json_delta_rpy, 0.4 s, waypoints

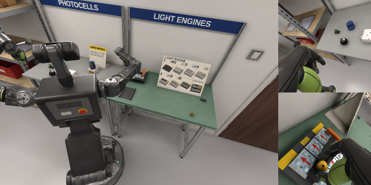R 549 -429 83, 1 0 -100, -33 -95 0, 20, tips 15 29 124, 24 64 125, 6 64 125, -10 42 56, -22 42 51. L 380 332 333, -1 0 -100, -95 -32 1, 36, tips 15 -12 124, 15 -82 125, 6 -43 74, -10 -40 66, -22 -39 59. Base. Camera -562 -219 870, 68 -20 -70, -23 -97 5

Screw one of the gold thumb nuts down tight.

{"right": {"position": {"x": -1.3, "y": 0.3, "z": -0.4}, "rotation": {"roll": -0.4, "pitch": 0.1, "yaw": -23.2}, "grip": 0.04, "thumb": {"thumb_x": 0.7, "thumb_y": 12.6, "thumb_z": -3.6}, "index": {"index_x": -1.0, "index_y": -6.4, "index_z": -1.5}, "middle": {"middle_x": 0.0, "middle_y": -4.1, "middle_z": -1.6}, "ring": {"ring_x": -0.1, "ring_y": 0.2, "ring_z": -0.2}, "little": {"little_x": 0.4, "little_y": -0.2, "little_z": 0.3}}, "left": {"position": {"x": 0.0, "y": 0.3, "z": -0.2}, "grip": 0.38, "index": {"index_x": 0.0, "index_y": 0.2, "index_z": 0.0}, "middle": {"middle_x": 0.0, "middle_y": -0.5, "middle_z": 0.3}, "ring": {"ring_x": -0.1, "ring_y": 0.0, "ring_z": -0.1}, "little": {"little_x": 0.2, "little_y": 0.0, "little_z": 0.1}}}
